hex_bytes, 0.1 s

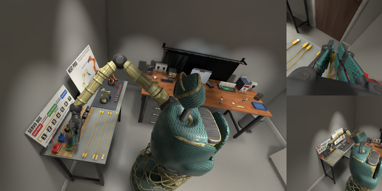R -342 989 472, 17 56 -81, -98 -1 -21, 13. Base. Camera 1140, 10 70 71, 99 -15 0

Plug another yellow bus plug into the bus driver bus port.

8027B87779076816F2FFF800800800
